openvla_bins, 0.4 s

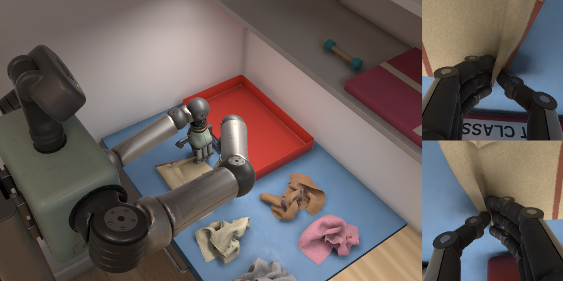R 51 168 1673, -3 67 74, -54 -64 55, 0, tips 0 -11 146, 23 1 147, 0 6 148, -23 1 147. L -44 58 1778, 0 70 72, -57 -59 57, 5, tips 0 14 144, 23 -7 147, 0 -8 146, -23 -7 146. Base. Camera 1349, 1 -69 -73

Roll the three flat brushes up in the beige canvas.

128 127 129 128 128 128 0 128 133 125 128 124 126 128 126 126 128 125 126 129 129 128 128 128 128 0 128 124 128 128 131 128 128 132 128 128 131 128 128 128 128
